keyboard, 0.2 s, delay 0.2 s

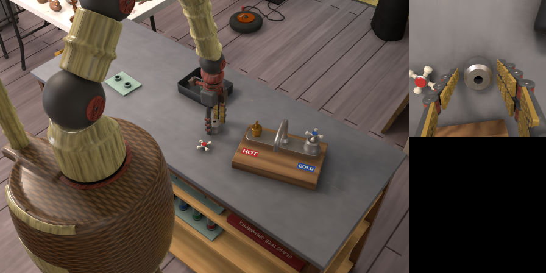R -9 1145 1165, 0 100 0, 49 0 87, 64. Base. Camera 1178, -3 72 69, 100 4 0

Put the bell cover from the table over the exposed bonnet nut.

> x20
